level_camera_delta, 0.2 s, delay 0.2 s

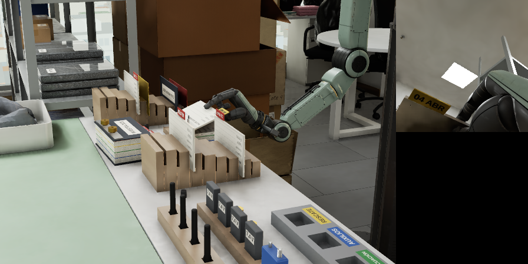R 33 485 1727, -94 11 -33, -18 -96 19, 0, tips 19 45 148, 23 66 150, 8 54 76, -13 52 67. Base. Camera 583, 0 31 95, 100 1 0

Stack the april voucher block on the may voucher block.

R517498506500500500502t500497499i499504499m500500500r500500500 B500500500
